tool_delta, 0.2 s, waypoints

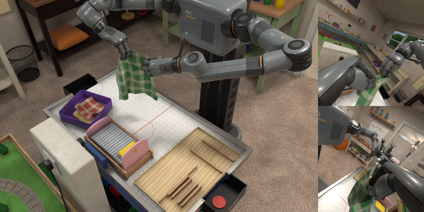R -172 699 1062, 23 97 -3, 81 -21 -55, 0, tips 15 37 124, 24 51 125, 6 50 126, -13 47 121. L -78 692 993, -51 36 79, 84 1 54, 0, tips 15 -40 124, 24 -53 126, 6 -51 124, -13 -48 121. Base. Camera 1070, -3 69 72, 100 4 0

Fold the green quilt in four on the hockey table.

R500500501500500500500t505527489i499483492m500490495r500501500 L501500499500499500501t505473488i499518492m500507496r500499500 B500500500
